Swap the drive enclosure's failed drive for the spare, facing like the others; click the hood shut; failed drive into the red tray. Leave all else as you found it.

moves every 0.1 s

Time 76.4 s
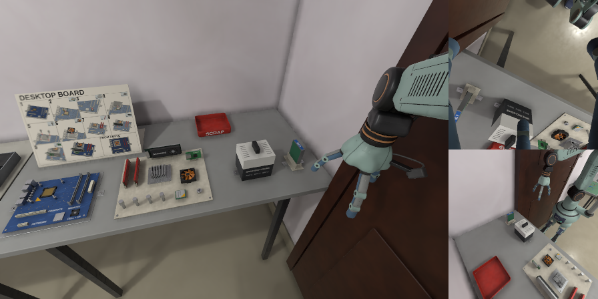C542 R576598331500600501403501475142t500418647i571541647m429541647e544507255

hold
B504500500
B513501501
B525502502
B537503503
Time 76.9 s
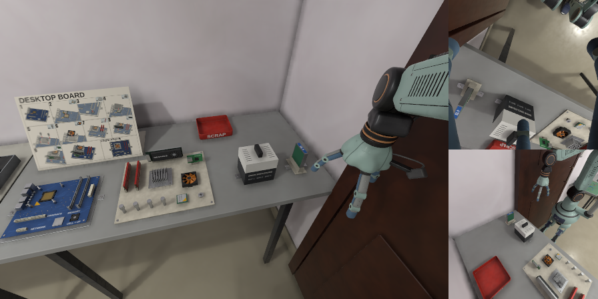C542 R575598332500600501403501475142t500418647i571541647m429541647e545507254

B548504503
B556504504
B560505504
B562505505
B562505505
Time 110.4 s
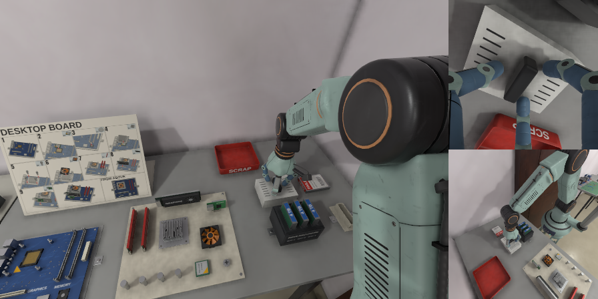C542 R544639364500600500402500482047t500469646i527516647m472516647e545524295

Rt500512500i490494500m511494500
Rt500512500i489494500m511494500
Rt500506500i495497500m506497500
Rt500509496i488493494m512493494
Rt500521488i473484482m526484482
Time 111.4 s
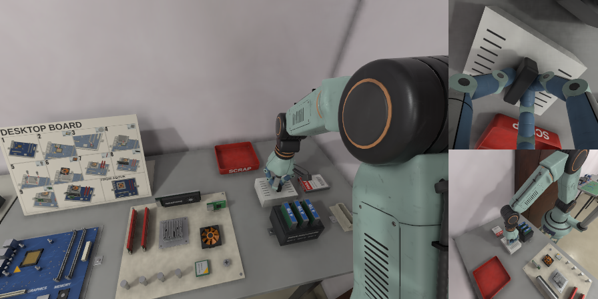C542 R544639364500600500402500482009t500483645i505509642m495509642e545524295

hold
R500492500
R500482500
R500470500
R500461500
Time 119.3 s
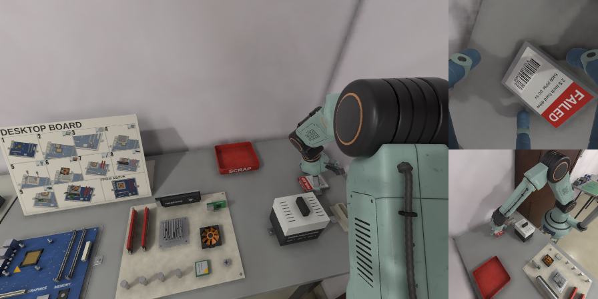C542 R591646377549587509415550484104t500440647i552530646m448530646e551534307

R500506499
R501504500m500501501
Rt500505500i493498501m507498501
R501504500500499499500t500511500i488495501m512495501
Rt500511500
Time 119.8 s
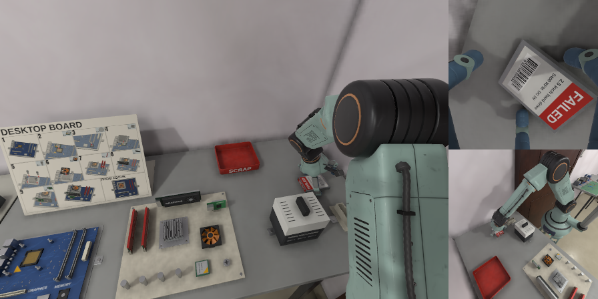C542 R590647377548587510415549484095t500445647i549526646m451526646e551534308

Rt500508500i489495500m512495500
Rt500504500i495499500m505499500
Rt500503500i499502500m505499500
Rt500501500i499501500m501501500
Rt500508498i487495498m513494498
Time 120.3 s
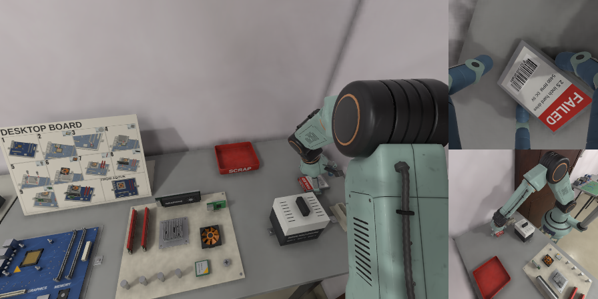C542 R590648377549587510415550483078t500454647i543523646m459522647e551535308

Rt500520495i472486493m527486492
Rt500529491i460479485m538479484
Rt500494502i496502501m502503501
Ri496507501m500507501
Ri496510501m501510502
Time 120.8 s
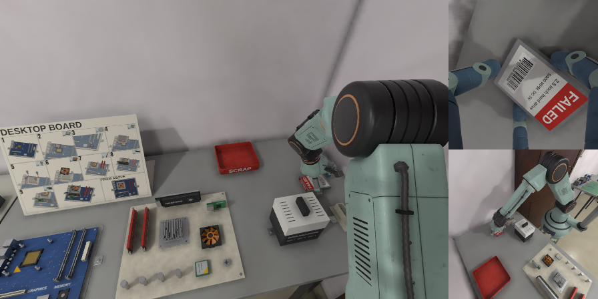C542 R591648377549587510415550483071t500460646i541519647m458518647e551535308

Ri495505500m504506500
R500500500i494505500m506505500
Rm507505499
Ri493503499m508505499
Ri492503499m508504499
R500500500m509503499
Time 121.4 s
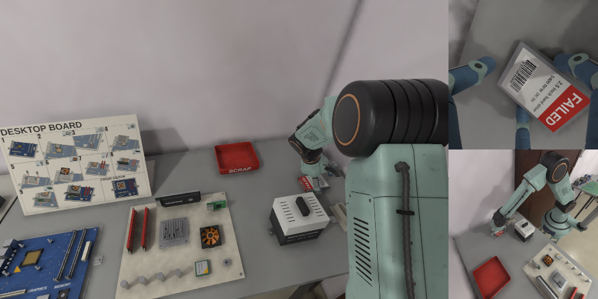C542 R591647377549587510415550483075t500457647i541523647m459523647e551535308

R499492500i491502499m510503499
R498482500i490501499m510501499
R492470503i489498499m511498499
R483465507i489497498
R468476515500501500500i488496498m512496499
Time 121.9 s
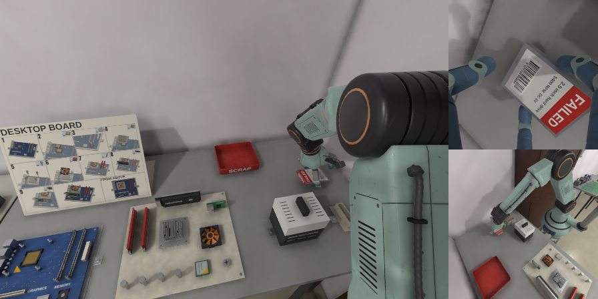C542 R587636379549587510415550483077t500457647i541526647m459527647e549530303

R457492520i488495498m513495499
R451499523i487495498m513494499
R450500523i486495498m514494498
R450501523i485495498m514494498
R451501524500500500500i485495498m515495498
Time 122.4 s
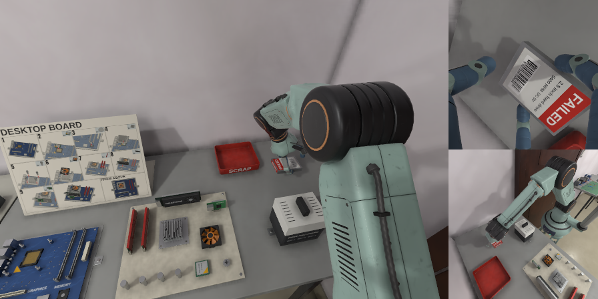C542 R561634390549586509415550484075t500457647i540523647m459523647e539537310

R451501523i485495498m516495498
R450501523i484495497m516495497
R451500523m517495497
R452500523i483495497
R454501522i482495497m518496497
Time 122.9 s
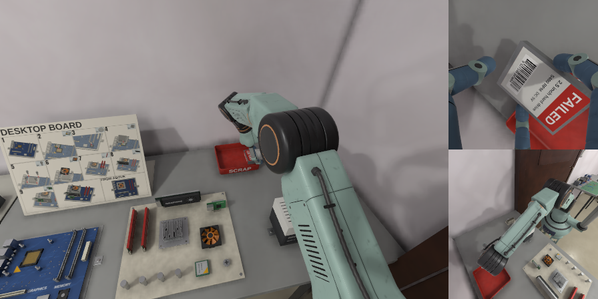C542 R534634403549586509415550484073t500457647i541522647m460521647e527554319

R458501520m518496496
R468500515i481496497m519496496
R480500510i480496497
R491499505i480496496m519496496
R498499502500501500500i479496496m520496496
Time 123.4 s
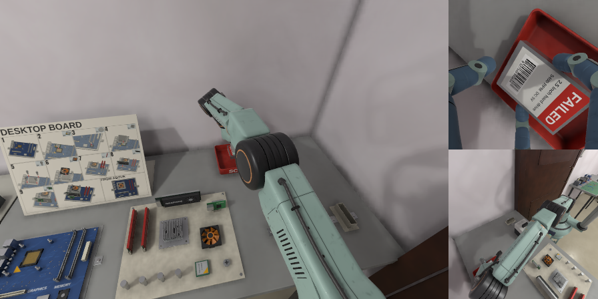C542 R519635410549587509415550484073t500457647i540521647m460521647e519570324

hold
R500500500i478496496m521496496
Rm521496495
Ri477496495m522497495
hold
Ri476496495m523497495
R500504500i475496495
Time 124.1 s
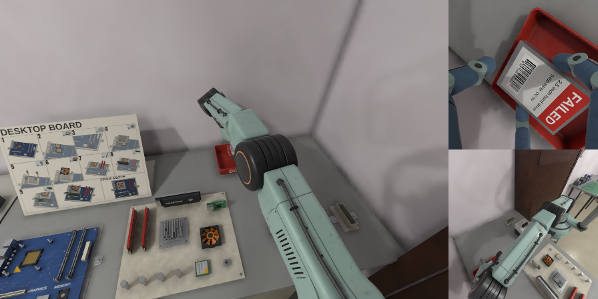C542 R519635410549586508415550485073t500457647i540521647m460521647e519571324

R500511499
R500518499i474496494m524497494
R499521499
R499519499i473496494m525497494
R499515499
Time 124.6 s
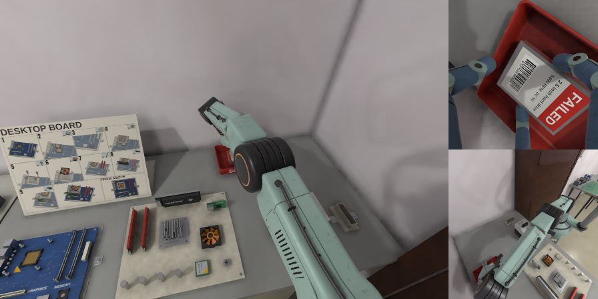C542 R519644410550586508415550485073t500457647i540522647m460522647e518574325

R500509499i472496494m526496494
hold
R500500500i472496493
Ri471496493m527497493
hold
Rt500487500i481502497m517503497
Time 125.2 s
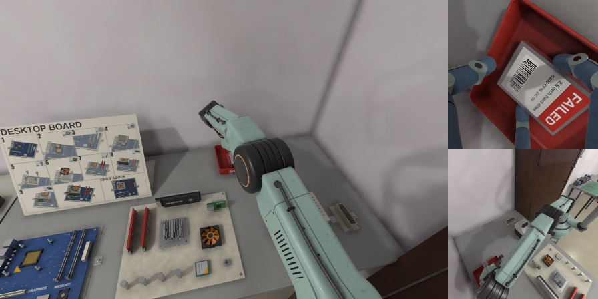C542 R519646410549587509415550485073t500457647i540522647m460521646e518574325

Rt500485500i485505498m513506498
Ri487505498m511507498
Ri489505498m510506499
Rt500498500i491504499m509506499
Ri493504499m507505500
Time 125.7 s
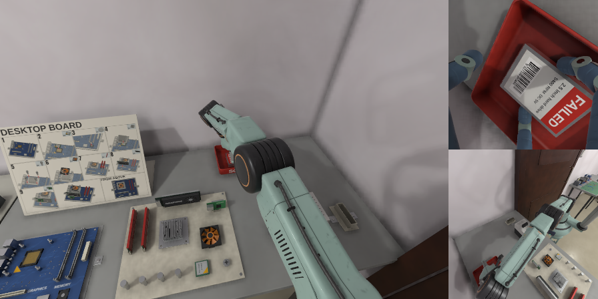C542 R519646410549587509415550485088t500442647i540528646m459527646e518574325

Ri495504499m505505500
Ri496504499m504505500
Ri498504500m502505500
Ri499504500m500505500
Ri500504500m499505500
Ri502504500m497505500
Ri503504501m496505501
Ri505504501m495505501
Ri506504501m494505501
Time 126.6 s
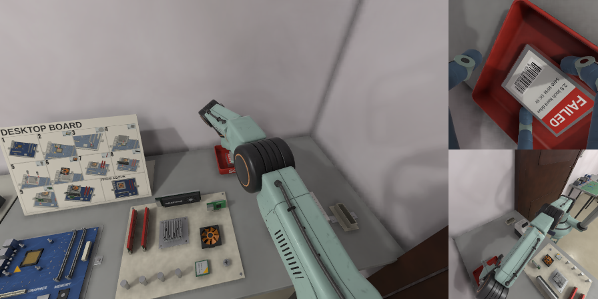C542 R519645410549587509415550485093t500442647i543531647m456530647e518574325

Ri507504500m493505500
Ri507503500m492505500
Ri508503499m491504499
Ri508502499m491504499
Ri507501499m491504499
R500499500
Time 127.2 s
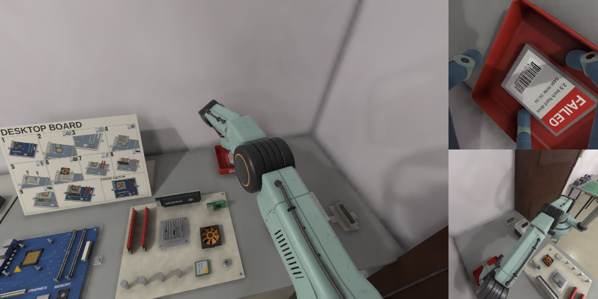C542 R519645410549587509415550485101t500442647i551531646m450530646e518574325

R500491500i504500500
R501478499i503500500m498501500
R501466497i501499501m503497501
R503460490500500503500t500490500i506503501m496501501
R506460479499500508500i505503500
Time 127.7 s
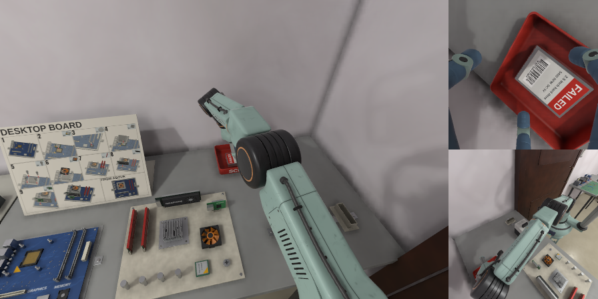C542 R520632408548587509414548485109t500439647i556532647m445532647e520564322

R509463471498500511500
R509468469497500511500
R507476474497500509500
R505483482498500507500
R503491490499501504500
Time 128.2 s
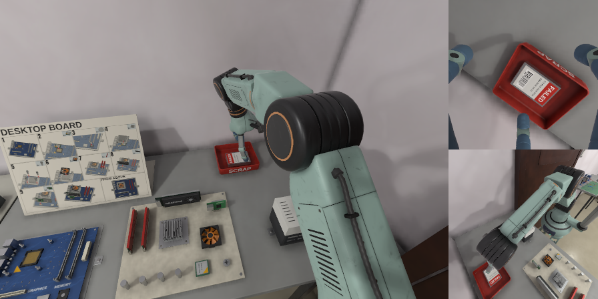C542 R523617394532595506407532483120t500432647i559534646m441534647e529540309

R501496496
hold
hold
hold
hold
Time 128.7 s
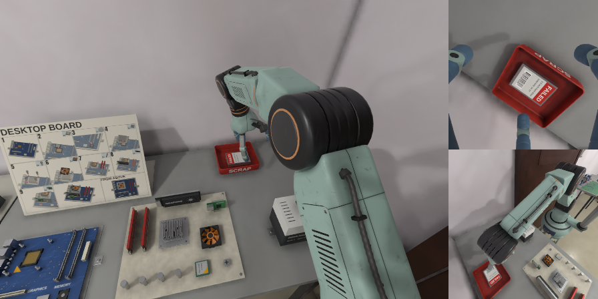C542 R523616393530595506406531484120t500432647i559534646m441534647e529538308

hold
hold
hold
hold
hold
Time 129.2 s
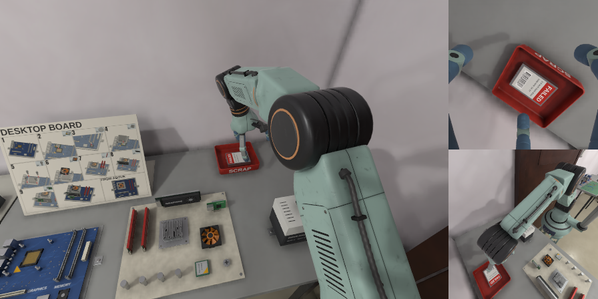C542 R523616393530595506406531484120t500432647i559534646m441534647e529538308

done
